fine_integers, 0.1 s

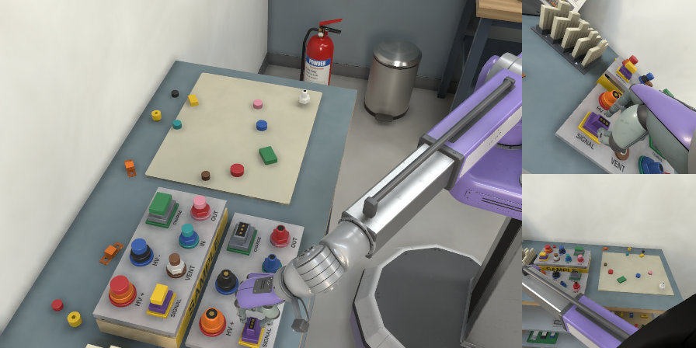R 444 692 80, 2 0 -100, 98 17 2, 8, tips 15 28 122, 15 68 123, 6 34 82, -9 31 76, -18 31 67. Base. Camera 230 1204 1086, 25 -64 -72, -93 -38 1
44388,69246,7965,20093,23949,123,793,1546,2812,12178,1528,6801,12294,641,3409,8209,-853,3067,7599,-1761,3116,6712,0,0,0

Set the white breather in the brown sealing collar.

44544,68415,10119,20347,23723,104,1026,1547,2600,12165,1524,6947,12294,596,3509,8531,-859,3120,7813,-1745,3218,6962,-12,0,0
